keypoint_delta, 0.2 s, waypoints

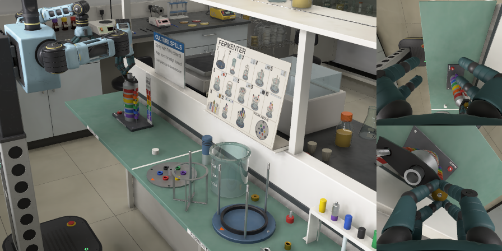R -310 676 2185, 0 100 -1, -94 0 33, 0, tips 20 -4 130, 19 3 130, -19 6 132, -19 0 127. L -530 615 2325, 0 100 0, 87 0 50, 60, tips 19 38 120, 19 -38 120, -19 -38 120, -19 38 120. Base. Camera 925, 0 41 91, 100 0 0

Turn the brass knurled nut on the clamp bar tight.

R499499500493499492508499512t499527481i500463467m500460465r500530474 L500500500503500502495500498t500501500i500500500m500500500r500500500 B500500500
